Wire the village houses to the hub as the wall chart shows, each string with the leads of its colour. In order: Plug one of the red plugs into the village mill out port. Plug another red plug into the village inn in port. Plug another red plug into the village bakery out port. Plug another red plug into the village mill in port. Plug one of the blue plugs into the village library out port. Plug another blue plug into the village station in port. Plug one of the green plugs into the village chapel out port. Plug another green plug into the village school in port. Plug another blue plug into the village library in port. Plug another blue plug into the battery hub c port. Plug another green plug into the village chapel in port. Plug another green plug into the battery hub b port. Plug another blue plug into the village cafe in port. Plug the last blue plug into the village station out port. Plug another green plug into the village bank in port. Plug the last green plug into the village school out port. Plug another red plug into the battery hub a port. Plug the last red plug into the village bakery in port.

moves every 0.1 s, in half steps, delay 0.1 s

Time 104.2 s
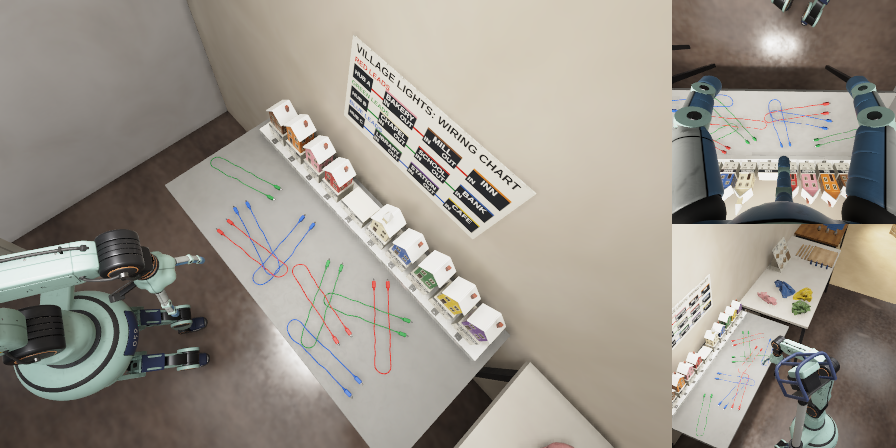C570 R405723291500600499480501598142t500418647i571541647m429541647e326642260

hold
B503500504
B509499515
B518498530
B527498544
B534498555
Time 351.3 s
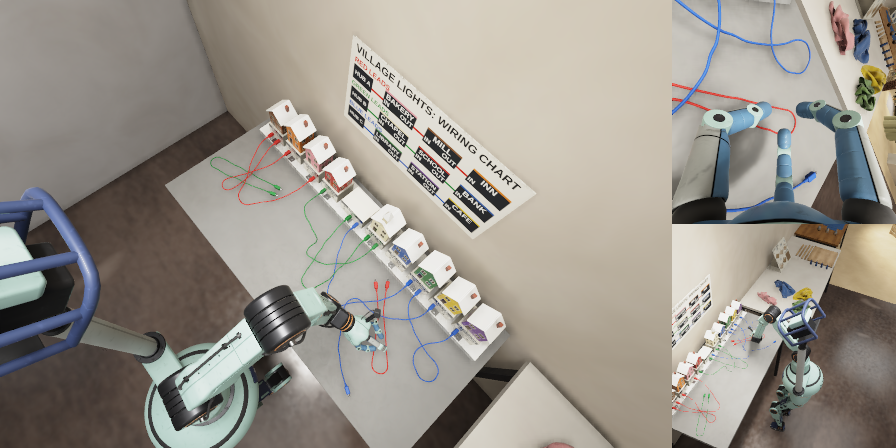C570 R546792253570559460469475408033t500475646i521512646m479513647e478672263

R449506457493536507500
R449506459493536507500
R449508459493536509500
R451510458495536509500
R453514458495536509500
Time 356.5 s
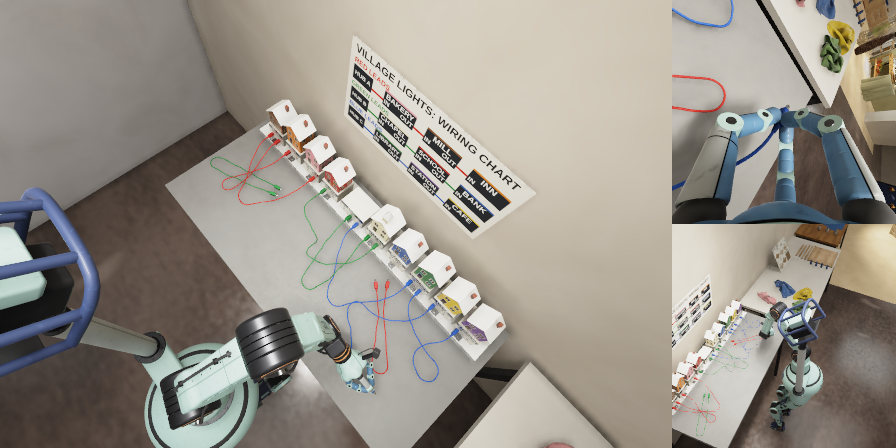C570 R539783224559557443452468419004t500488645i504503641m490509645e475664251

R549454510505466491500t500515491i492495494m518484486
R553462513505466493500t500517490i490493493m520483484
R561476514505464493500t500519488i488492491m522481481
R567488514507464491500
R570496517507464493500
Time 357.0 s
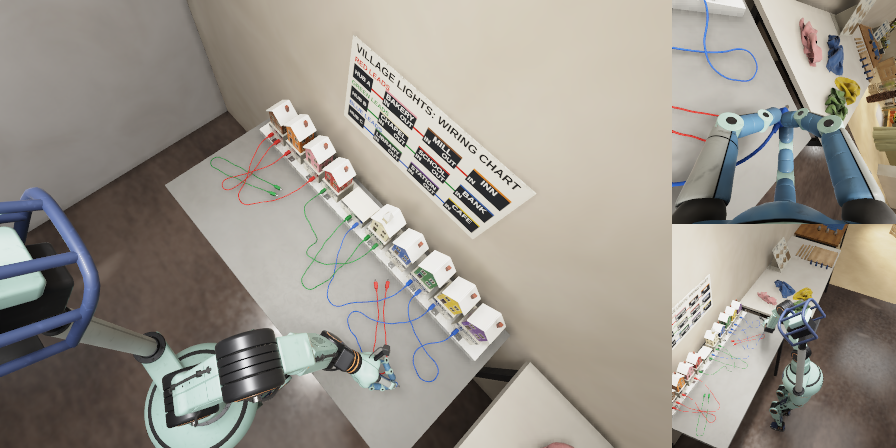C570 R554771228578554468479474406003t500488645i503502641m490509645e470658243

R572500517507464493500i489493492
R572502517509466493500
R571502515509466495500
R571502515509466495500
R569504515509466495500t500519488i490493493m522480481
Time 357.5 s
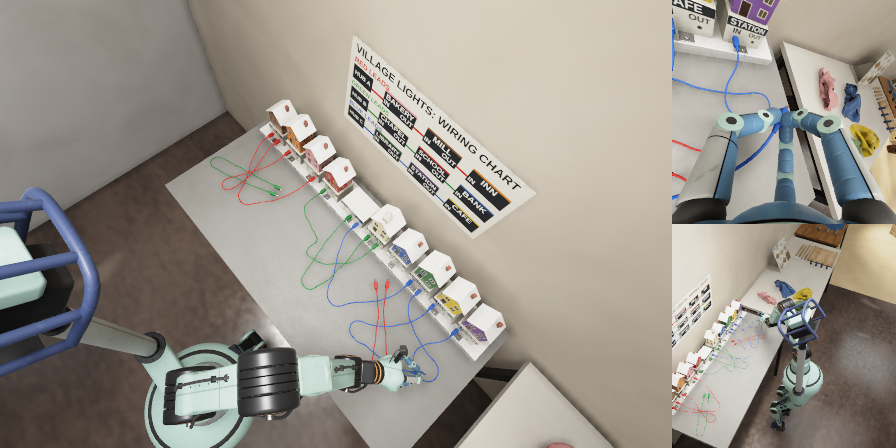C570 R574771233586550498508481402003t500488644i503502641m490509645e478662236

R565514514509464495500
R563528512508464497500
R559542511510464497500
R555550511510464497500i490494493m522479480
R553554511510464497500
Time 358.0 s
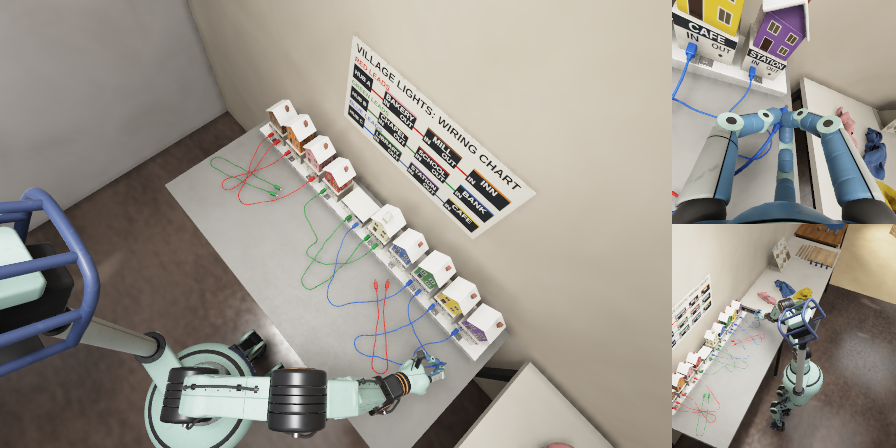C570 R591776238583547529539488409003t500488644i503502641m490509645e491673228

R553554511510466499500
R555554511510466499500
R555554511512464499500i491494494m522478480
R553554511510466501500
R551548514508470501500
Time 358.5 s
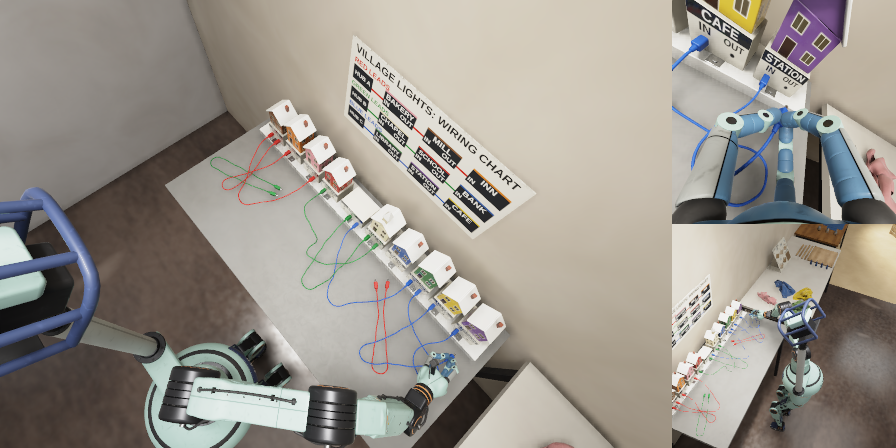C570 R605791242569542558566495425003t500488644i503502641m490509645e506697218

R548538520508478501500t500520487i492495494
R543528524506486501500
R532516522
R520506517502498498500i493495495m522478479
R511502511t500518489i496497498m519479482
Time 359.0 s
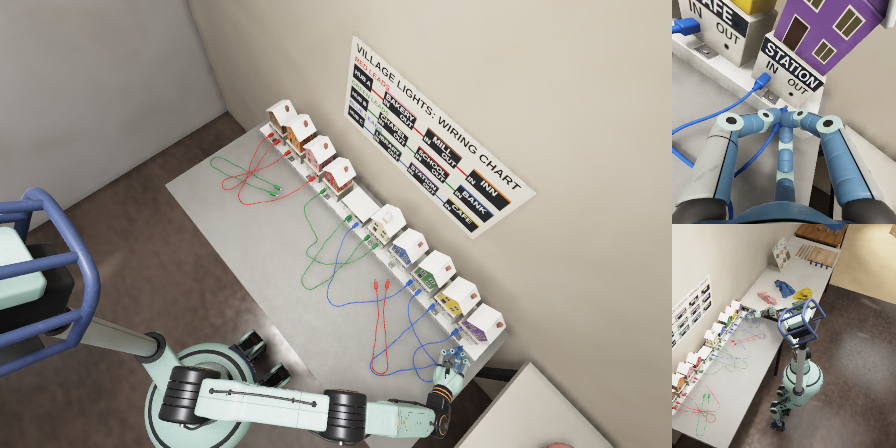C570 R616800247557540572579500438003t500488644i503502641m490508645e513719215

Rt500514491i501500501m515481486
Rt500515491
hold
R502500500
hold
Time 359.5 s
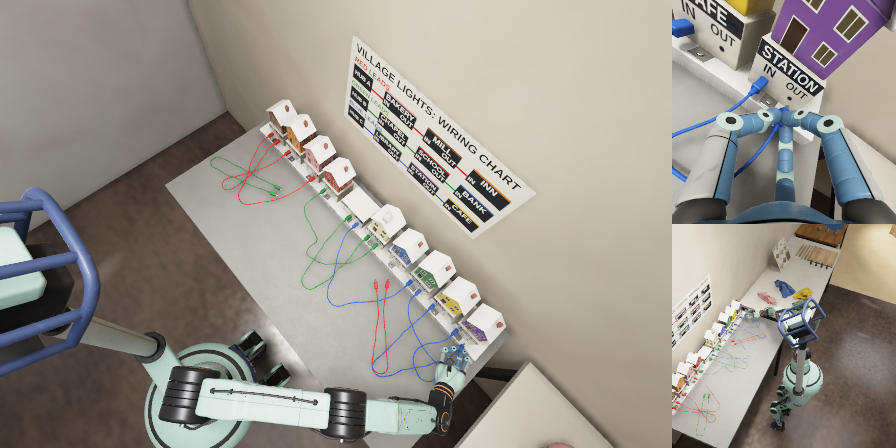C570 R617800248557539572579499438004t500488644i504502642m490508645e514721216

hold
hold
R503500506495500505500
R506500513491500511500
R509498511
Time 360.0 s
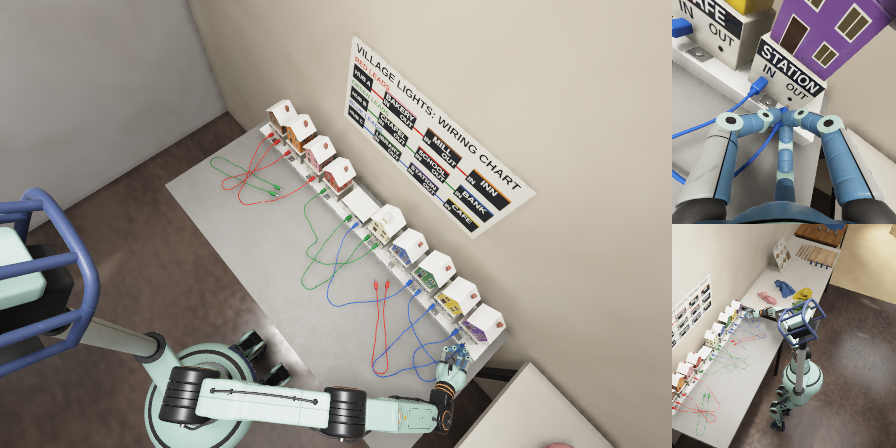C570 R618800249556543571579500438004t500488644i504503642m490508645e514721216

R509498507
R507500507
R507500507t499516490m515480485
R507502507
R507502507
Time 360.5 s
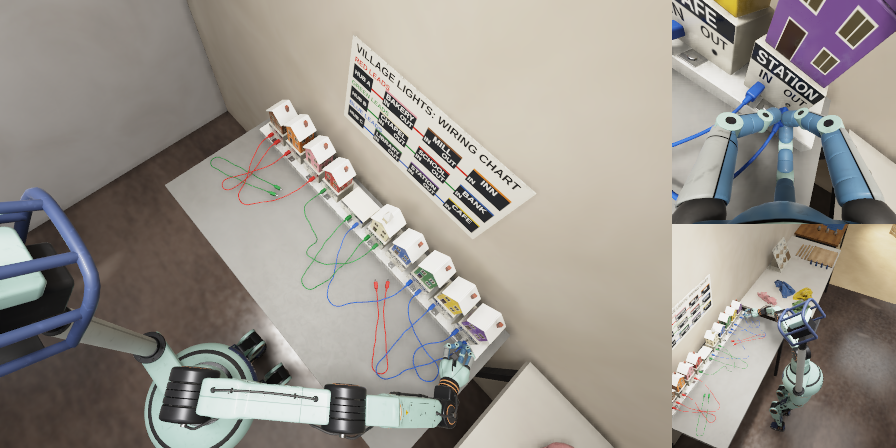C570 R620800251555545570579500438004t500488644i504503642m490508645e514722218

R507500507
R507502509t499518489i498499499m517478483
R509502509t499520488i496498498m520477481
R511502511t499522486i493496496m522476478
R511502511t499520487
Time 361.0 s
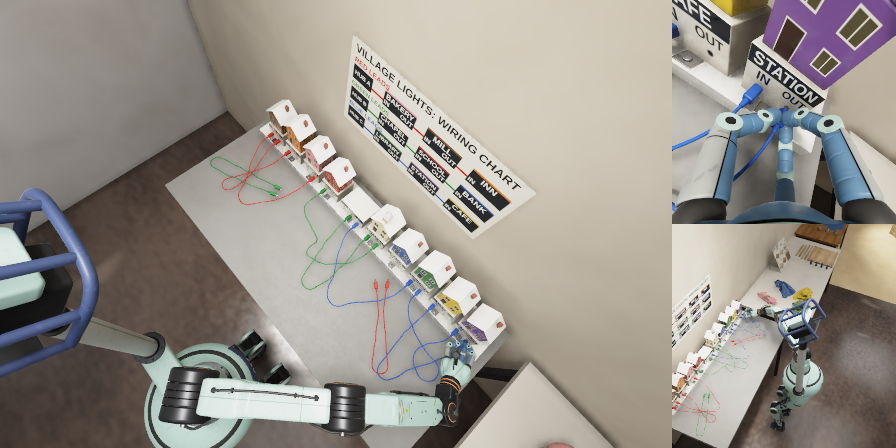C570 R621800252555545570579500438004t500488644i504502642m490508645e514724218

R512502514m522476479
Rt499520487i494497497
R510504513
R507504509500500500500
hold
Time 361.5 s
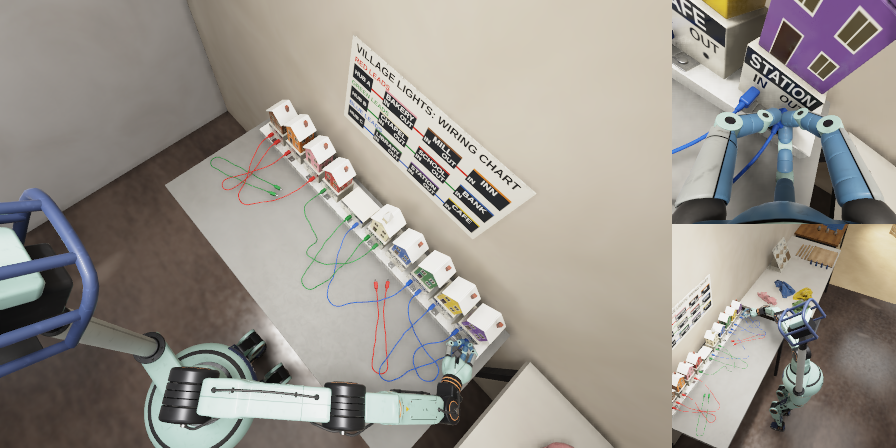C570 R622800253555545570579500438004t500488644i504502642m490508645e514726219

hold
R505504509t500511494i497499499m513489491
R503504506t500501500i499500500m501500500
R501504504t500498500i502501500m498501500
R500502502t500496500i504502500m497501500
R500498498t500490501i513507502m492503500
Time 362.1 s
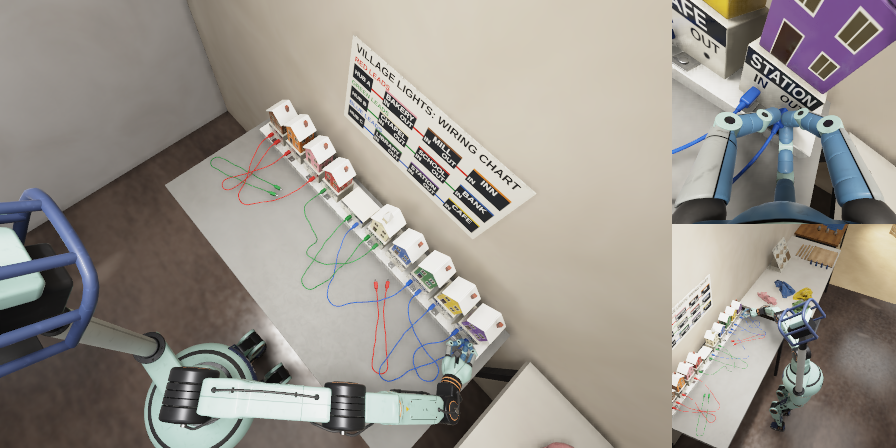C570 R622800253555545570579500438006t500487644i504503642m489510645e514726219

R499490492t500487502i517509504m490503501
R496478483t500492502i513507504m490503501
R490470483m495501501
R476470497500504500500t500500501
R462476517500506498500i502501501
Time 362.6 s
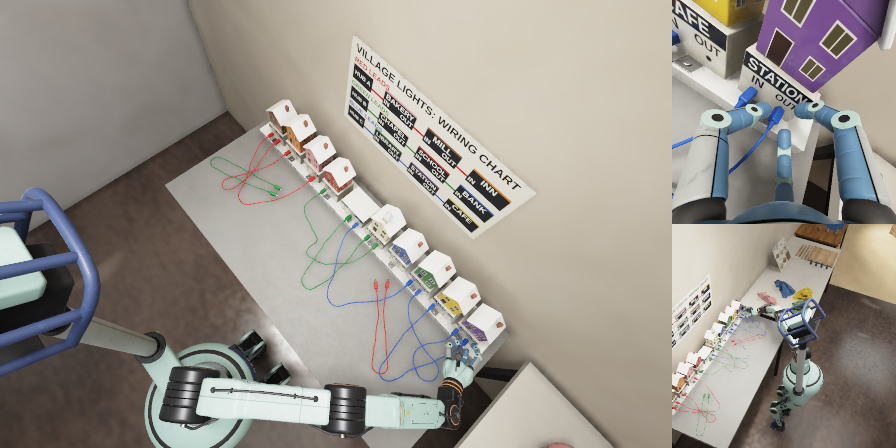C570 R621796251555545570579500438033t500475646i520511646m478513646e514721217

R441478539500508496500
R427482553500510496500
R420484563500512496500
R417486566500512496500
R415490566500512496500
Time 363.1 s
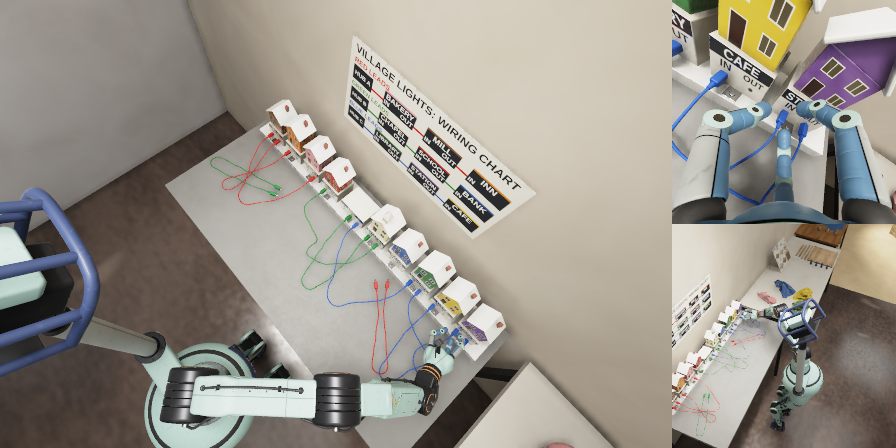C570 R605790261563542565573498431034t500475647i521512647m478513646e507699226

R417494566500512496500
R417498566500512496500
R417500566500512496500
R417502566501512494500
R417502566501512494500
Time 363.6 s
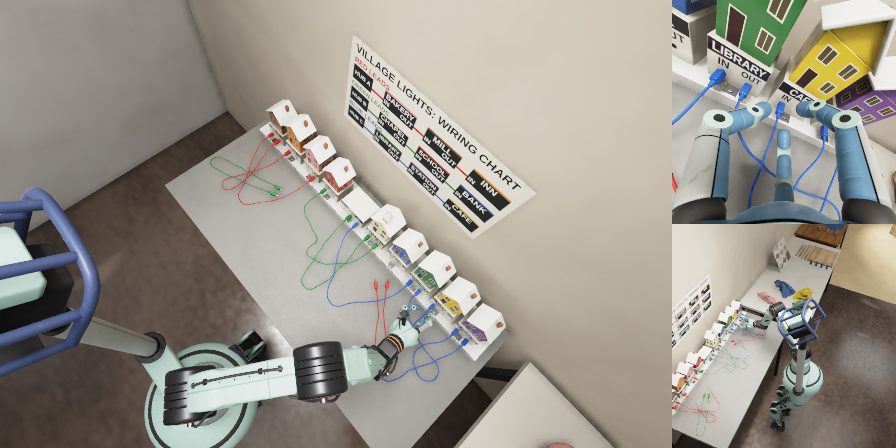C570 R582788279572539557564495423034t500475647i522512647m478513646e498685241

R417502564499514496500
R415502566499514496500
R415504566501514494500
R417506566501512494500
R421506565499512496500
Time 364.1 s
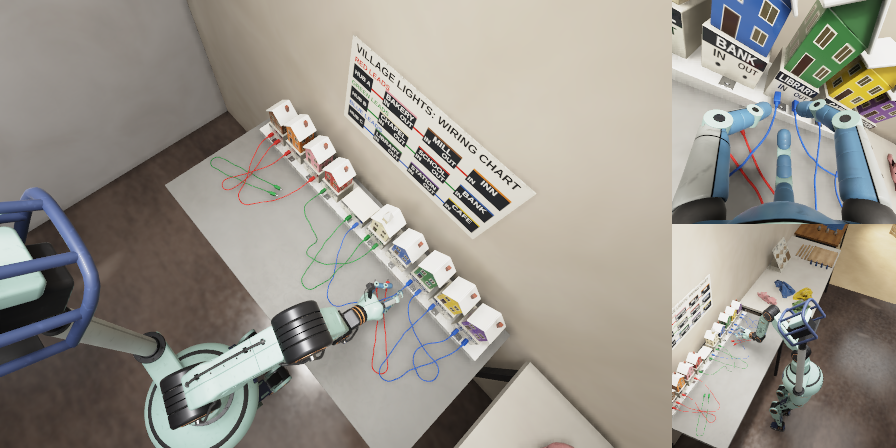C570 R559789297580535548553492416034t500475647i522512647m478513646e489681260

R424504559499512496500
R440504547500510496500
R460502533500506496500
R480502516500504498500
hold
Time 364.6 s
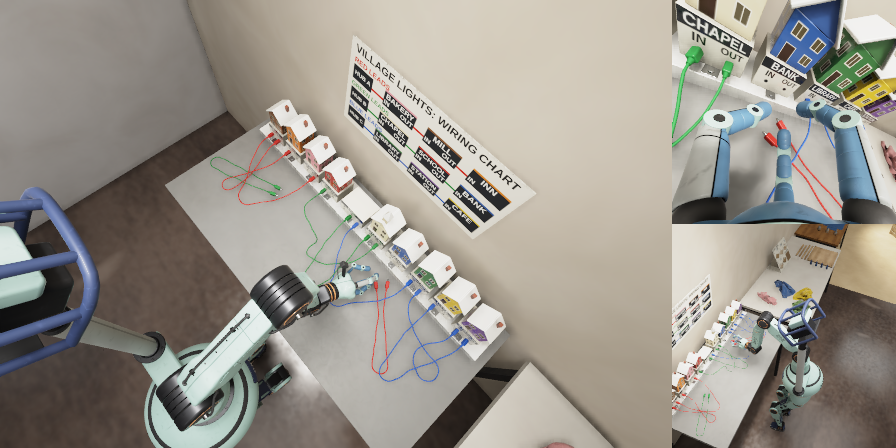C570 R542789310586532540545490411034t500475647i522512647m478513646e478682276

R500500500500500500500
hold
hold
B500503500
B500509500
B501517500
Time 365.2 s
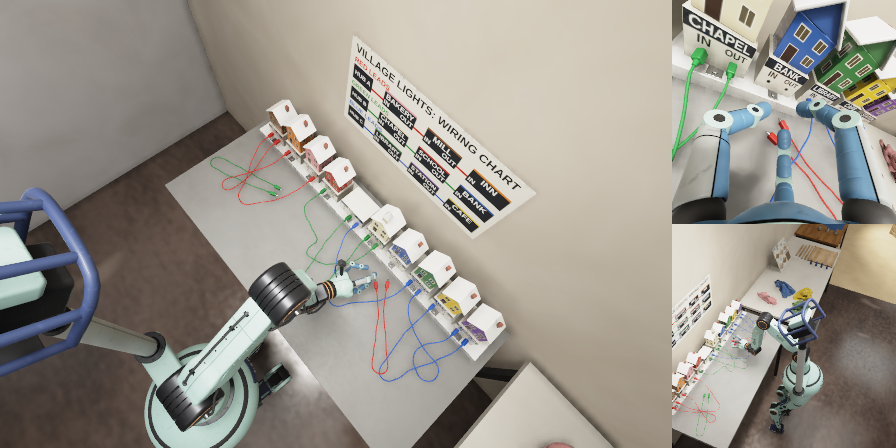C570 R541790311586532539544490411034t500475647i522512647m478513646e477683277

R498500504 B501523500
B501527500
B502531500
B502534500
B502534500
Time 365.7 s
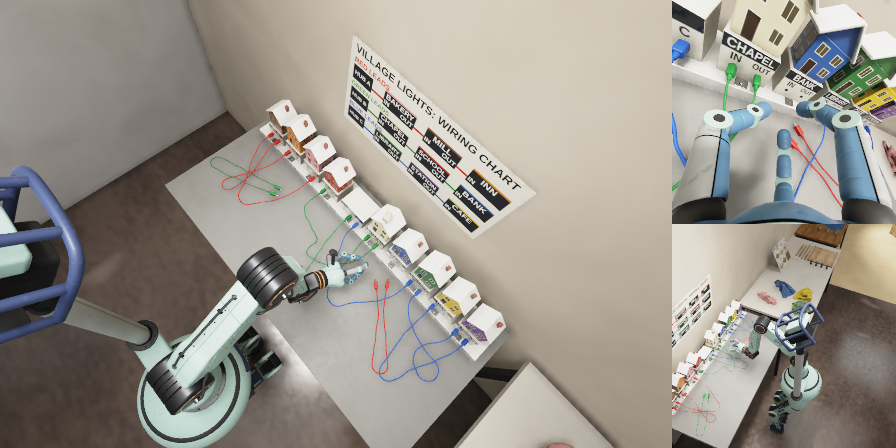C570 R533790321586532539544490411034t500475647i522512647m478513646e470683287

B502533500
B502532500
B501529500
B501524500
B501518500
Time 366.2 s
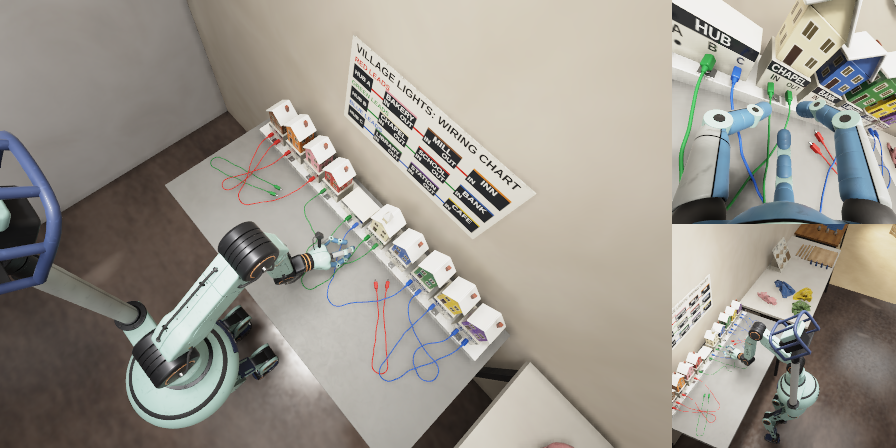C570 R522790335586532539544489411034t500475647i522512647m478513646e458683301

B501512500
hold
hold
hold
hold
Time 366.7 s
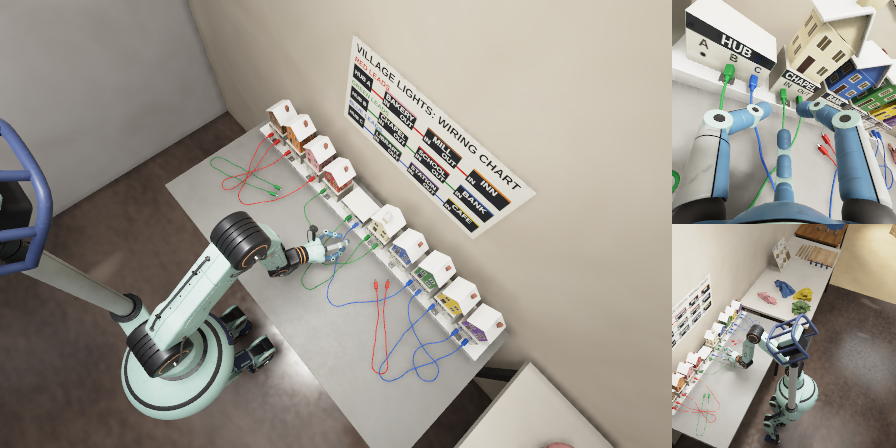C570 R518790339586532539544489411034t500475647i522512647m478513646e455683306

hold
R484500514498504502500
R466498528496508503500
R446496546492512503500
R430496560489516505500
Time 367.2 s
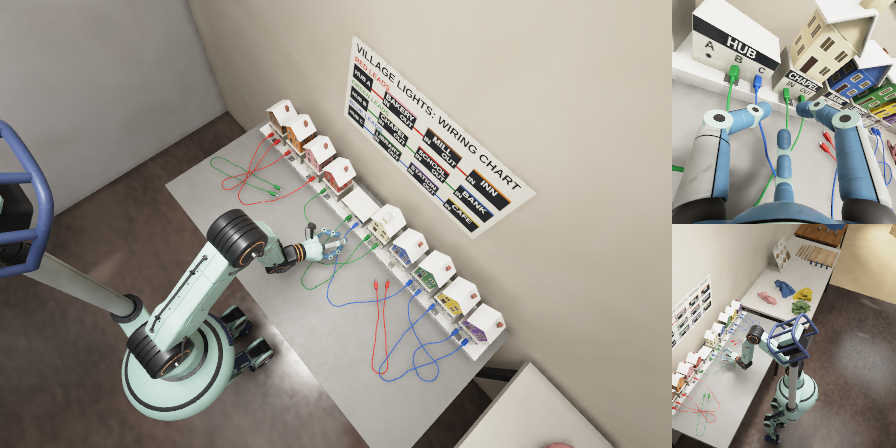C570 R515790342587534536542489410034t500475647i522512647m478513646e451682308

R421496569487520506500
R419496571487520508500
R417500570487520508500
R417506570489520509500
R419510571489520509500
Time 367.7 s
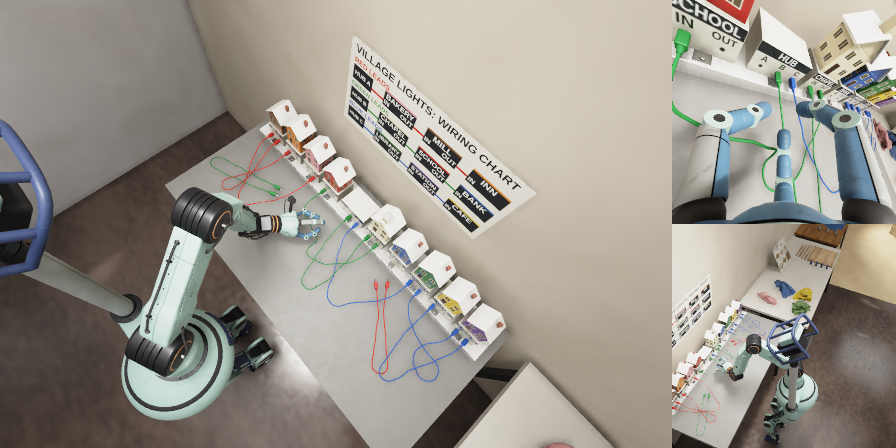C570 R494789359589542517527480406034t500475647i522512647m478513646e431680321

R419512571489520511500
R419514571489520511500
R419512571489520511500
R419512571491518511500
R419512569491518511500
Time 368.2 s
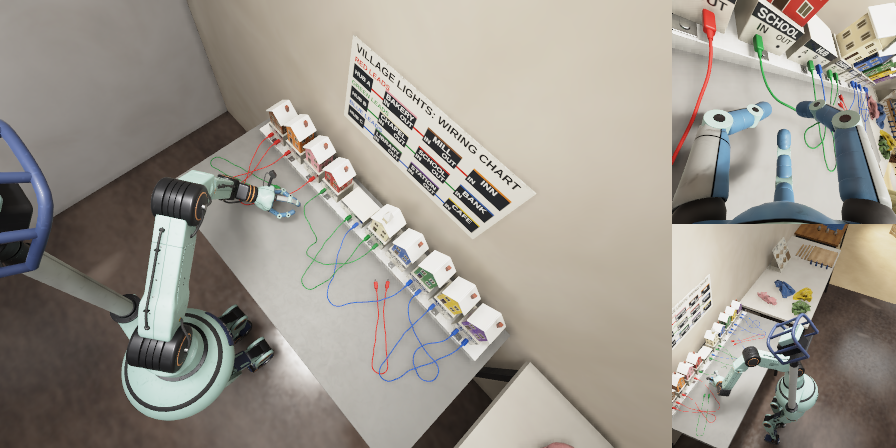C570 R472792378587550496512471405034t500475647i522512647m478513646e415688332

R419512569491520511500
R421512571491520511500
R425512569493518511500
R430514564493516511500
R448520548495512509500
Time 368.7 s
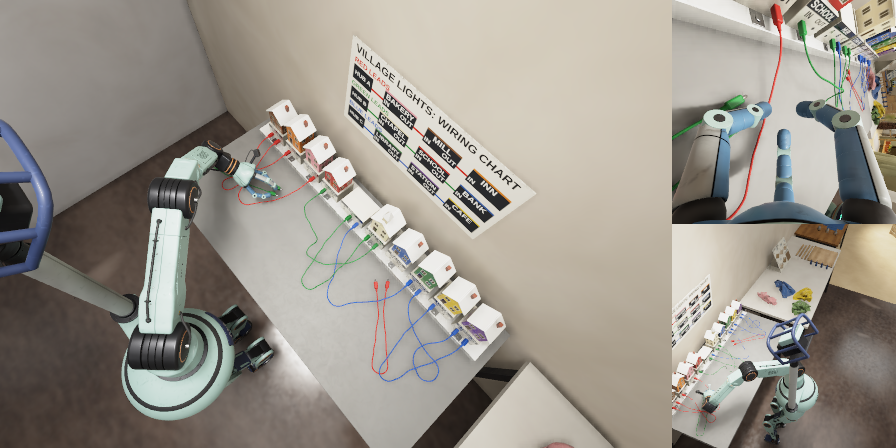C570 R449796396579557476498463407034t500475647i522512647m478513646e403706342

R472526531497510506500
R492522515
R503518504500502502500
R506512499
R506510499
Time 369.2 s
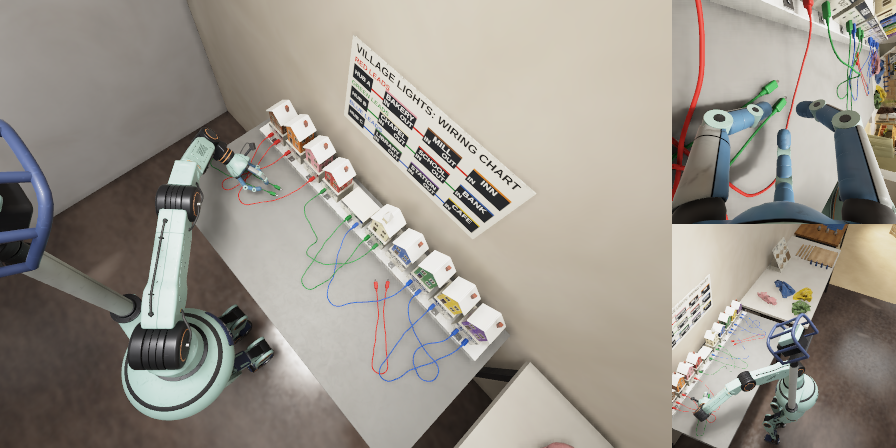C570 R442801403573560467492460409034t500475647i522512647m478513646e400724346

hold
hold
hold
hold
hold
R512516485t500505500i495498500m504498500
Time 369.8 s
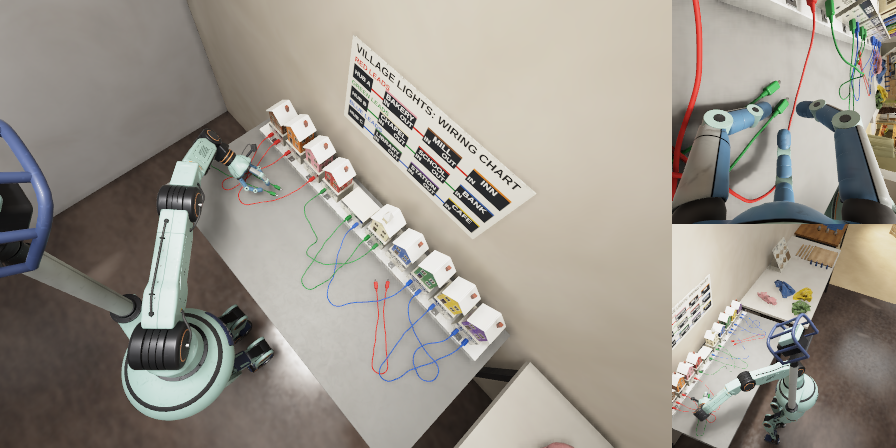C570 R443803403573560468493460409034t500475647i522512647m478513646e400724346

R524532473
R529532473t500505500i495497500m504498500
R526526483t500501500i499499500m502499500
R517520492t500504499i495497498m504497499
R511516495t500501500i499500500m502499500
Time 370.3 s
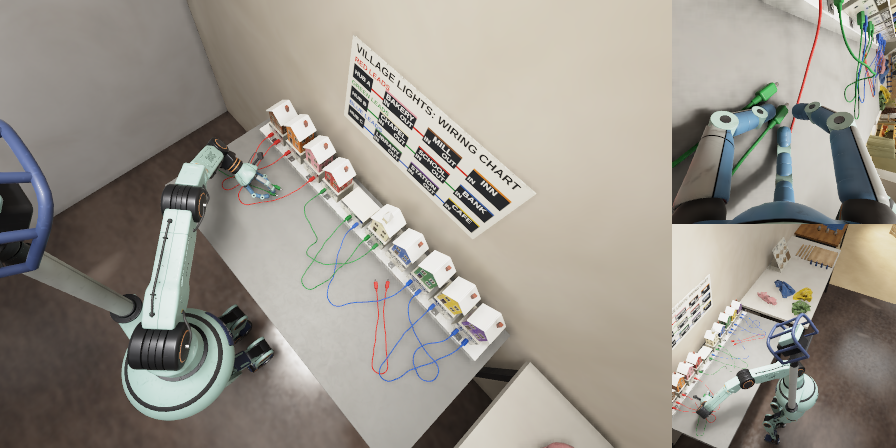C570 R449809398573560468493460409024t500480647i517510647m482511646e404723346

R504512499t500502499i496497498m503498498
R502512498t500504498i492496496m506496497
R500512498t500506498i489494495m508494496
R500512498t500504499
Rm505494497
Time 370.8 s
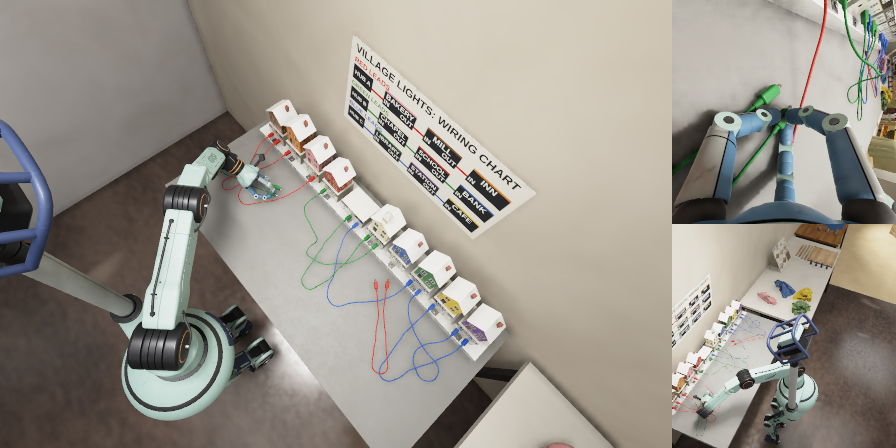C570 R449811398573560468493460408008t500488643i507505643m488510644e404724346

R500508496m505492497
R500502496
R500496496
R500484498
R502472500i500500501m504494497
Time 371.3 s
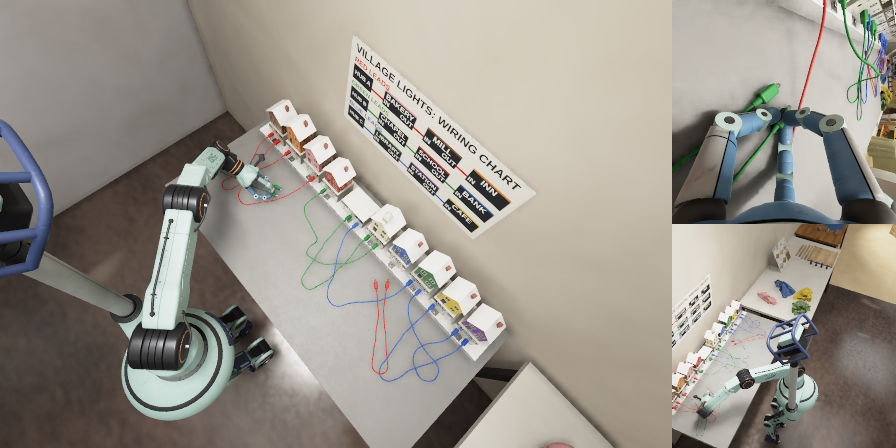C570 R449810397573560468493460409007t500487644i505503642m488508645e404723346

R500468500t500502500i504503503m501497499
R500468500t500503499i503502502m502496499
R500476500t500501500i503502502m499497500
R500482500
Rt500502499m501497499
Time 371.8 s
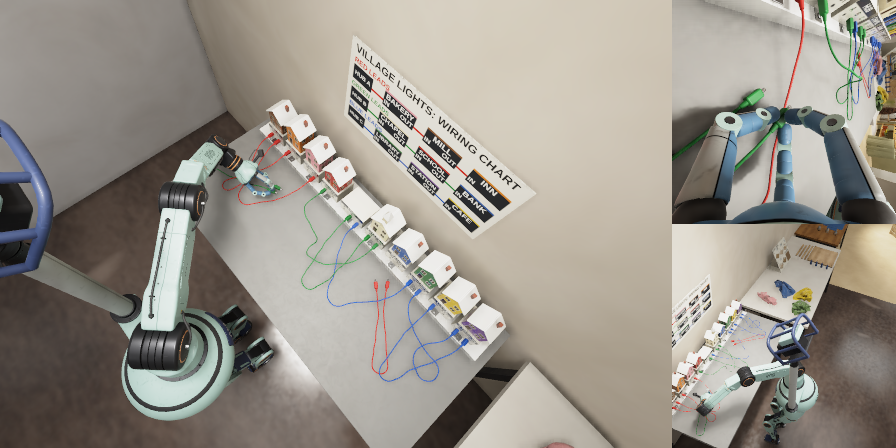C570 R449803397573560468493460409010t500486645i508505644m487508645e405717345

Ri500499500
hold
hold
R500486498500494500500t500505498i496498498m506496497
R500468496502490502500t500508497i492496496m510494495
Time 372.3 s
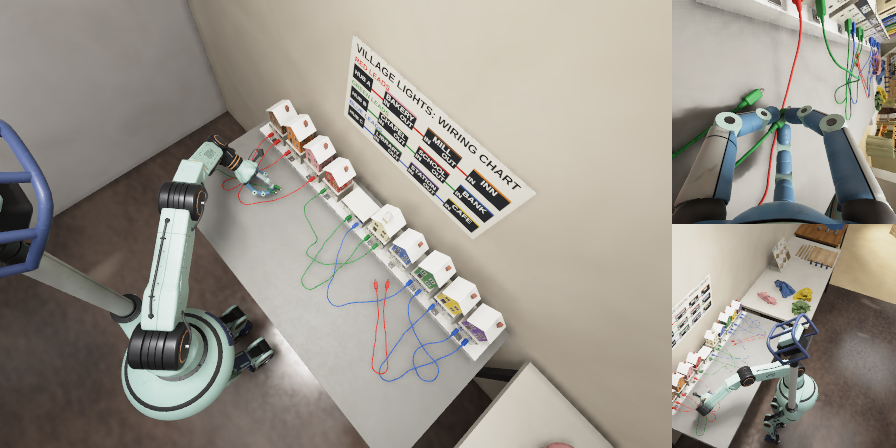C570 R449802397573560468493460409010t500486645i509505644m486508645e405716344

R499448494504484502500i492496495m511493494
R497432494506478503500t500508497
R497414492510474503500t500510495i494496496m512490493
R499400490512470503500t500512494i493495495m515489491
R499396488514468502500t500513493i492495495m516488490
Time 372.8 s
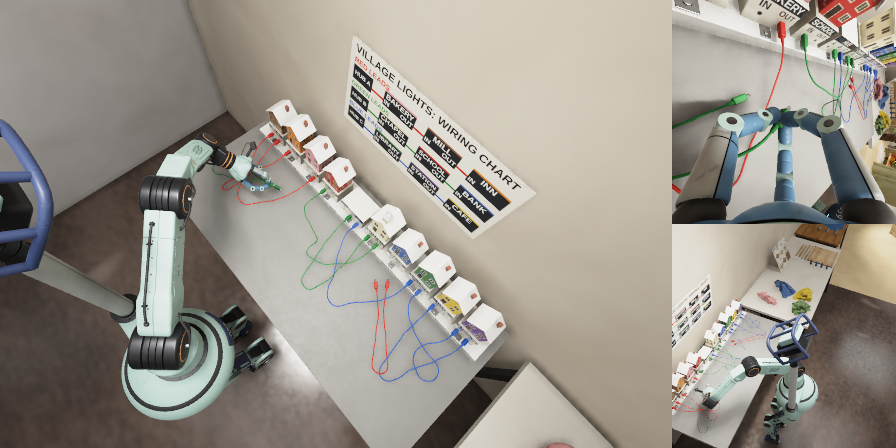C570 R449784397576563487512466407005t500487645i504502642m488508645e405694337

R499394490514468500500
R499394490516470498500
R499396490516472498500
R499394490517472496500
R499392490519472492500
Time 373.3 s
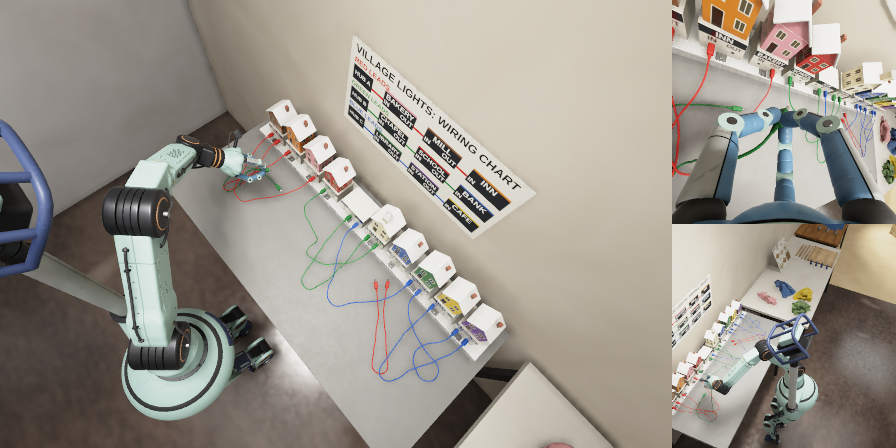C570 R449755395576562519539479411004t500488645i503502642m489508645e405666315

R499396490519472490500
R499396490519474490500t500514492i493496495m515487489
R499396490518476488500
R501396492518476486500
R501398492520476484500i494496496
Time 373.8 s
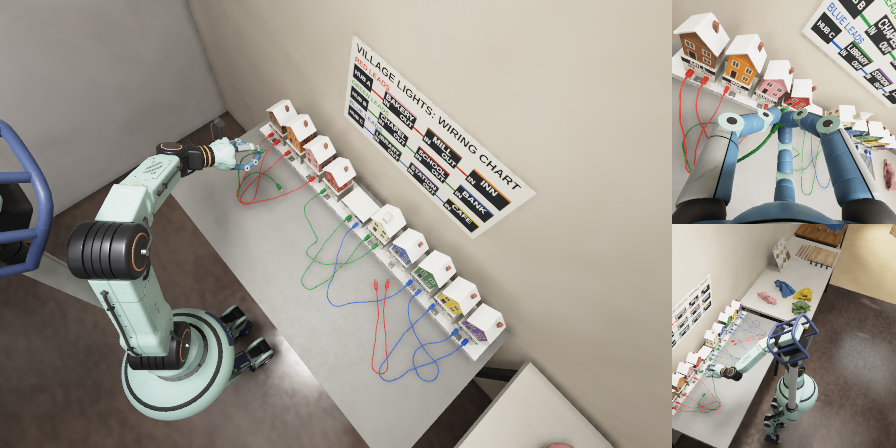C570 R448726393573549548560489420004t500488645i503502642m489508645e407650290

R501396490520478482500
R499394490518480482500
R499394492519480480500
R501396492519482478500
R501396494521484476500
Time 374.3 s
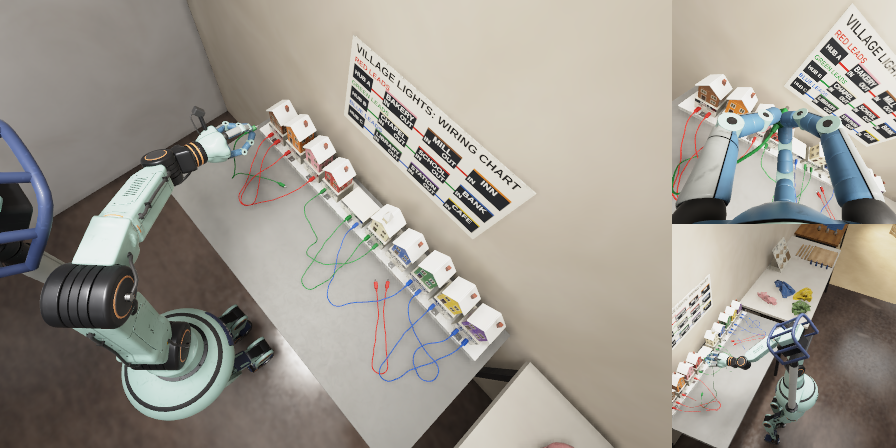C570 R448696391567526569573491432004t500488645i503502642m489508645e407644270

R499396494521484476500t500515491m516485487
R499398492519486476500
R501398492517488474500t499517490i491494494m519483485
R501396494518488472500t499514492i495497497m515485488
R499398494520488472500t499515491i494496496m516485487
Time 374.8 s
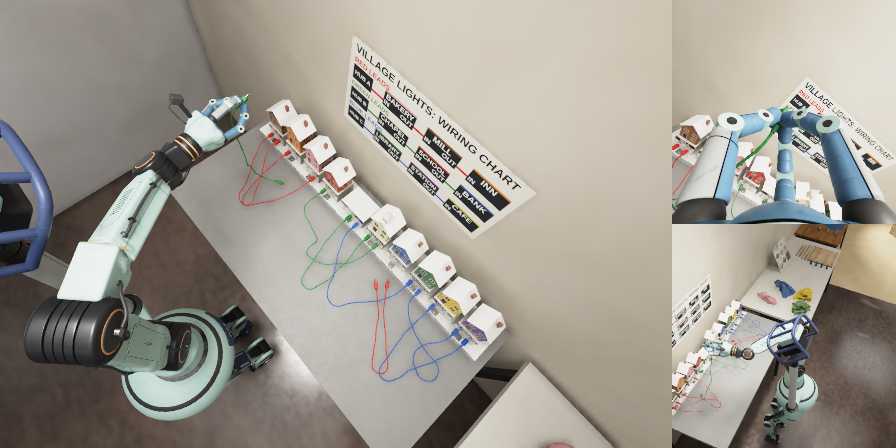C570 R448667390560498580579485440004t500488645i503502642m489508645e407642257

R499396494520490470500t499517490i492495495m518483485
R501396494518492470500t499519488i490493493m521482483
R501398494518492470500t499520487i488493491m522481481
R499398492518494470500t499520487i489493492
R499398492516494468500
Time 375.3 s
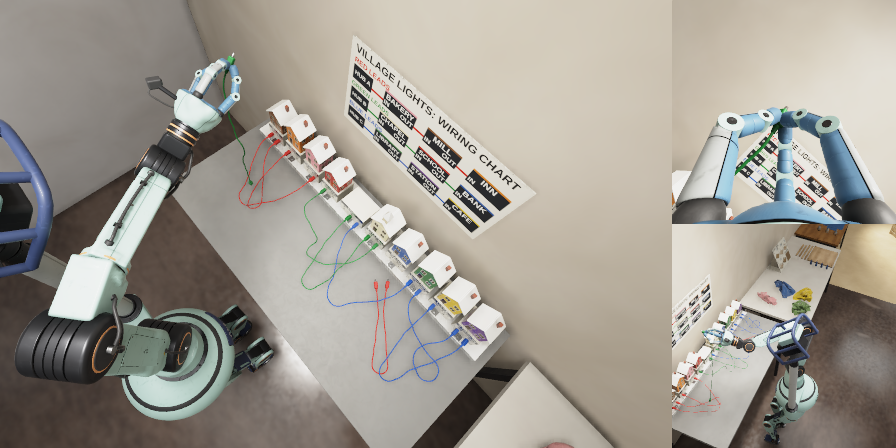C570 R448638388548470582578473444003t500488644i503502642m489508645e406642251

R503408490514496469500
R507420489512498469500
R514442484507500473500
R519464480505502478500t499518489i492495494m519482483
R514482484t499517490i494496496m518482485
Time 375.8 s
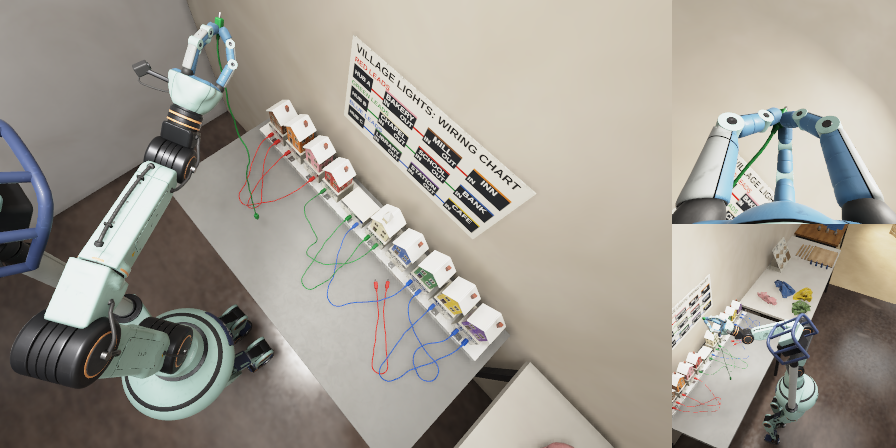C570 R450616385536451579570458442003t500489644i503502642m489508645e405642251

R505496495502500496500t499514492i498498499m515484488
R500500500t499514492
Rt499514492
Rt499515492
hold
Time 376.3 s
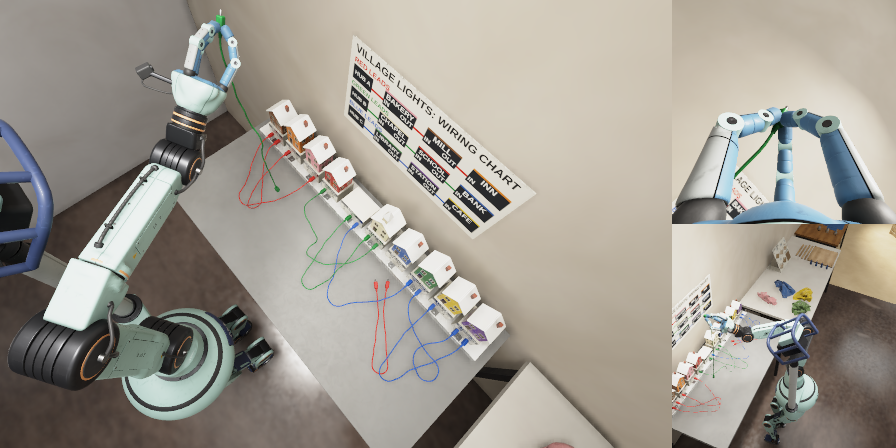C570 R451615384534448578568456441004t500488645i503502642m489508645e404642250

hold
R502500498
hold
Rt499515491i498499499m515483487
hold
